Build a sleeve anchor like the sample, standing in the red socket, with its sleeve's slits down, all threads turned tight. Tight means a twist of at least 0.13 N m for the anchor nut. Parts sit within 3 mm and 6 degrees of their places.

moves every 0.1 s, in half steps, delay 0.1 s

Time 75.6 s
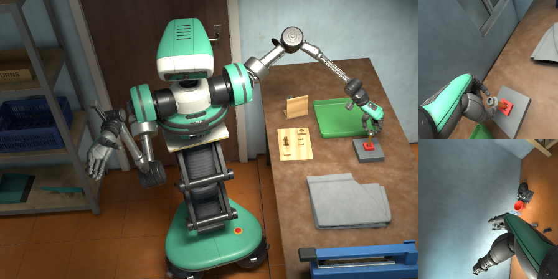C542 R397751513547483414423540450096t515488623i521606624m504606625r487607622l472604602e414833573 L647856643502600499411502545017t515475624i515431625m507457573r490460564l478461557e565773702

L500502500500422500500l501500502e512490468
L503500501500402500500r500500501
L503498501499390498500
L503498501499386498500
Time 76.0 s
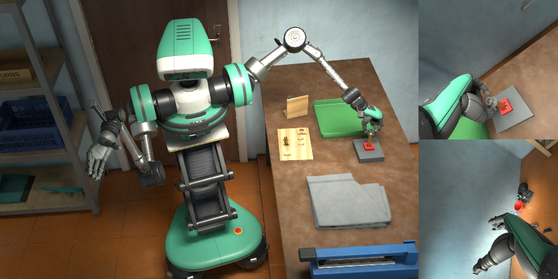C542 R397751513547482414423540450096t515488623i521606624m504606625r487607622l472604602e414833573 L647857643501600499401501487017t515475624i515431625m506457574r490460566l479461560e568768694

L502498499499384498500
L502500499500386500500
L500500500498392501500
L500500500498398501500
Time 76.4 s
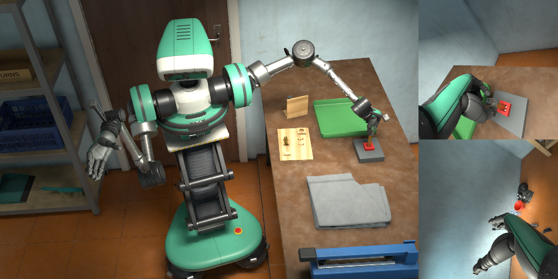C542 R397751513547483414423540450096t515488623i521606624m504606625r487607622l472604602e414833573 L648856642503600499440501420017t515475624i515431625m506457574r490460566l479461560e576780685

L496502501499418503500
L493506505501454504500
hold
L496500501500498500500
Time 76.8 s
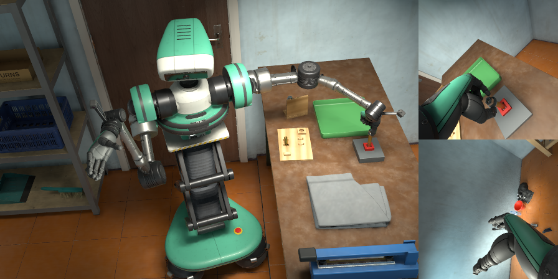C542 R398751513547483414423540450096t515488623i521606624m504606625r487607622l472604602e414833573 L648857643502600500483500402017t515475624i515431625m506457574r490460566l479461560e581802677

hold
hold
hold
Lt500495500i500505500
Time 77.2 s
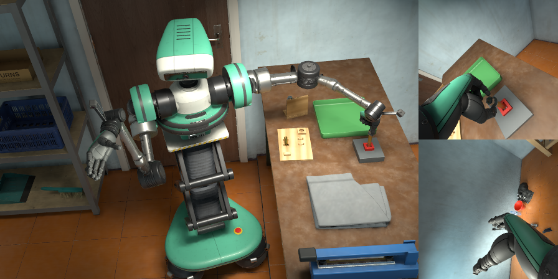C542 R397751513547482414423540450096t515488623i521606624m504606625r487607622l472604602e414833573 L647857643502600499483500401017t515475624i515431625m506457574r490460566l479461560e581802677

L499500503500504500500
L496500506500506500500t500495500i500505500
L496500506500506500500t500495500i500505500
L497500503t500496500i500505500
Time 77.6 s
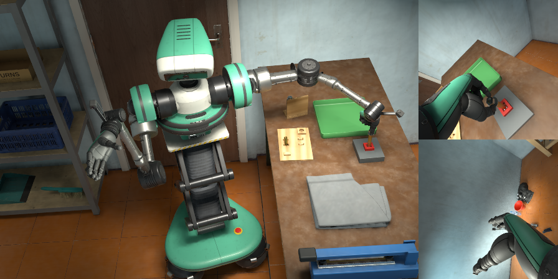C542 R397751513547483414423540450096t515488623i521606624m504606625r487607622l472604602e414833573 L647857643502600499480500402009t515471624i515435626m506457574r490460566l479461560e580799678

L498500501501504502500t500496500i501505500
L500500500500506500500t500498499i500503499
L500500500500512500500t500494498i501507498m500500499r500500499l500500499
L500500500500530500500t500489496i501510496m501500497r500500497l500500497
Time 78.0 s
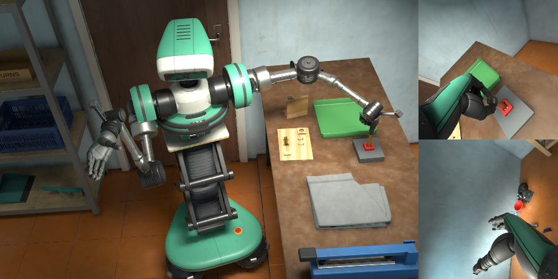C542 R397751513547483414423540450096t515488623i521606624m504606625r487607622l472604602e414833573 L647857644502600499476500403007t515469625i515438626m506457574r490460566l479461560e580796678

L500498500500562500500t501488496i502511496l501500497
L499498503501588502500m500500497r500500497
L498498505501600502500i502511497m500500497r500500497l501499497
L497498503501602502500t500489497m500500497
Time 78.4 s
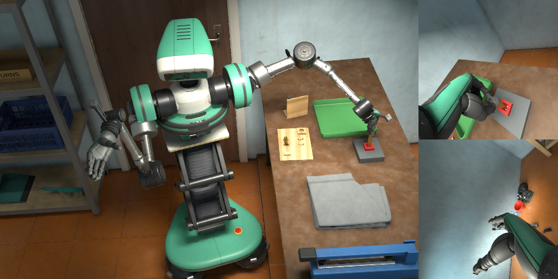C542 R397751513547482414423540450096t515488623i521606624m504606625r487607622l472604602e414833573 L647857643502600500434501425005t516468624i516439625m506457571r490460563l479461557e577781683

L498498501500604500500m500500497r500500497
L497498499500608500500m500500497r500500497l500500498
L497500499501608502500
L499500498499608503500m500500497r500499497l500500498
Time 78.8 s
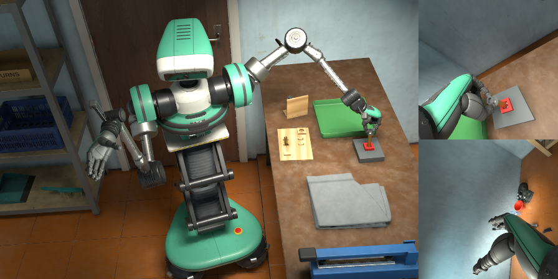C542 R397751513547482414423540450096t515488623i521606624m504606625r487607622l472604602e414833573 L646857644502600500401502490005t516468624i516439625m507456567r490460559l479460554e568768692

L502498495489592504500
L503498490477576508500
L500498489482578510500m500499498r500499499l500499499
L497502492497602503500
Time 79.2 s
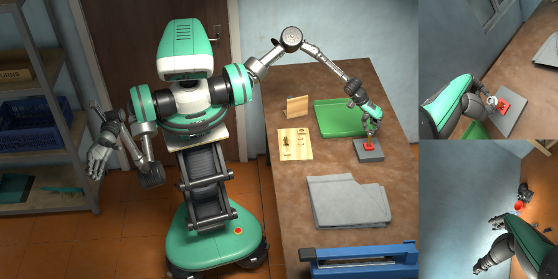C542 R397751513547483414423540450096t515488623i521606624m504606625r487607622l472604602e414833573 L646857643496600492413500549005t516468624i516439625m507456565r490459557l479460552e565772703

L499504498509628488500
L503506501510640480500m500499499r499499499l500499499
L504506501504632486500
L502504499501608496500
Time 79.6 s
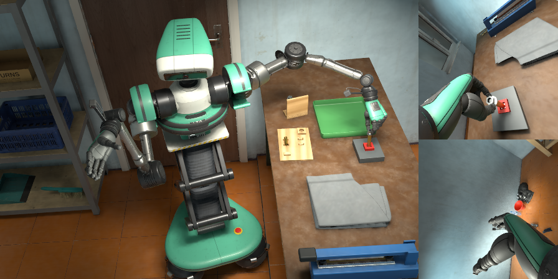C542 R397751513547482414423540450096t515488623i521606624m504606625r487607622l472604602e414833573 L646857644501600499481501598006t515468624i516439625m507455563r490458556l478458551e570794705

L502502499499564498500
L500502500502524499500
hold
hold
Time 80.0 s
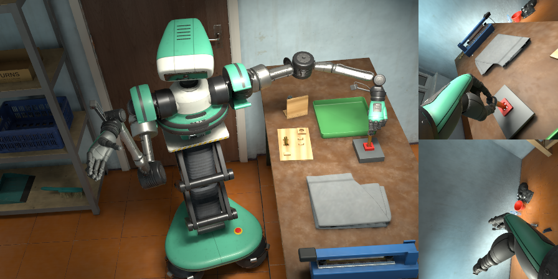C542 R397751513547483414423540450096t515488623i521606624m504606625r487607622l472604602e414833573 L647858643502600499520501598006t515468624i516439625m507455562r490458556l478458551e576799692

hold
hold
Lt501492498i501508498
Lt500498499i500502499
L501502502500492500500t500501500i500499500
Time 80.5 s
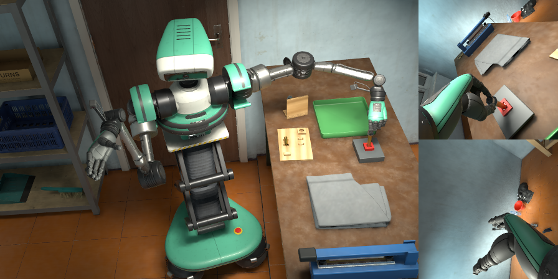C542 R397751513547482414423540450096t515488623i521606624m504606625r487607622l472604602e414833573 L646858643502600499520501598006t515468624i516439625m507455562r490458556l478458551e576799692

L501502502500480500500t500501500i500499500
L501502502500444500500t500502500i500498500
L501500502500410500500t500502500i500498500
L499498503499398498500t500506500i500494500m500500502r500501502l500501501
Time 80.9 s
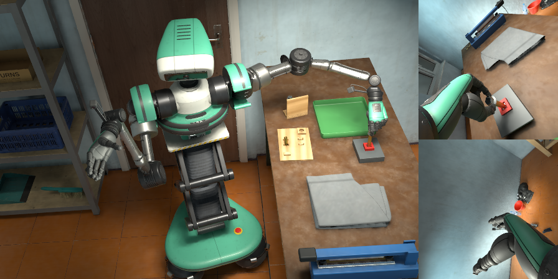C542 R398751513547483414423540450096t515488623i521606624m504606625r487607622l472604602e414833573 L647858644501600500493501600010t515470624i516437625m507455562r490458556l478458551e574798698

L498496501499402498500m500501505r500501504l500502504
L498498501499412498500t500503500m500501506l501503504
L500498500497424499500i499499500m500500506r500501507l501501505
L500498500497430499500m500500506
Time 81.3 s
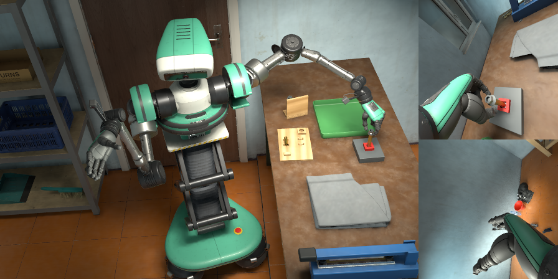C542 R397751513547482414423540450096t515488623i521606624m504606625r487607622l472604602e414833573 L647858644501600500433501574017t515475624i516431626m507456568r490459560l478461554e566786708

L500498500497434499500m500500502l500500503
L498500501498436501500m499500502r500500502e503418435
L497500499498436501500m499500502r500500502l500500502e506444443
L499500498500424500500e512484466
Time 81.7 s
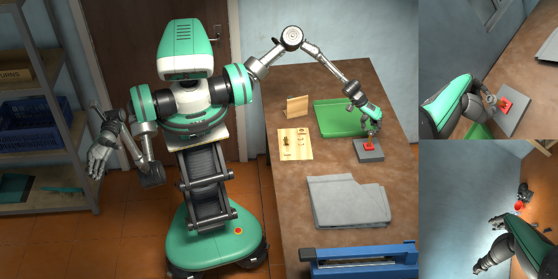C542 R397751513547482414423540450096t515488623i521606624m504606625r487607622l472604602e414833573 L646858644501600499407502537017t515475624i515431626m506456571r490460565l478461558e565769700

L503498501499406498500m500500502l501500501
L505498502499392498500m500500501
L503498501499388498500
L502498499500386500500
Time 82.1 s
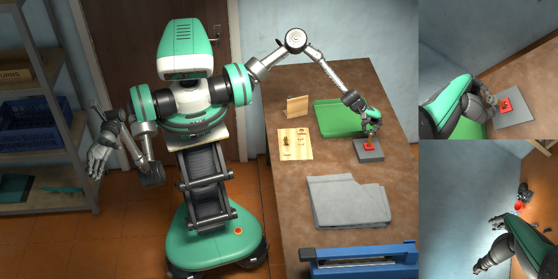C542 R397751513547482414423540450096t515488623i521606624m504606625r487607622l472604602e414833573 L647857644502600499404501472017t515475624i515431626m506456573r490460566l479461559e569769693

L502498499500386500500m500500501
L500500500498386501500
L499500498498388501500
L496502501499416503500
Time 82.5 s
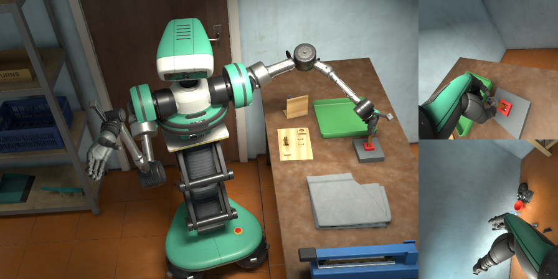C542 R397751513547483414423540450096t515488623i521606624m504606625r487607622l472604602e414833573 L647857643503600499453500412017t515475624i515431626m506456574r490460566l479461559e577784684

L494506506501456504500
L495502504
L496500501500498500500
hold
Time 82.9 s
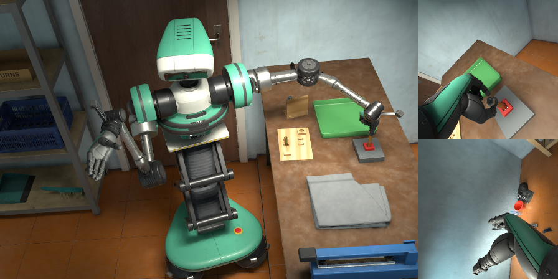C542 R397751513547483414423540450096t515488623i521606624m504606625r487607622l472604602e414833573 L647857644502600500480500402017t515475624i515431626m506456574r490460566l479461559e580799678

Li500501500
L500500500500498500500t500496500i500506500
L500500500500492500500
L498498501500488500500t500496500i500506500
